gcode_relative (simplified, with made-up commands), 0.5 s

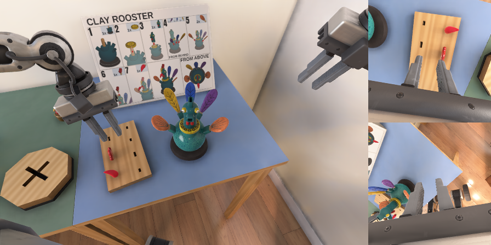R 482 -170 234, 16 26 -95, -13 -95 -28, 23. L 335 258 104, -10 -26 -96, -53 83 -17, 27. Base. Head 13 50. Camera 115 18 468, 62 15 -77, 23 -97 0

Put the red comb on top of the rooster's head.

T2 G91 G1 X-15.3 Y13.2 Z-26.4 A8.9 B2.1 C4.2 S27.0
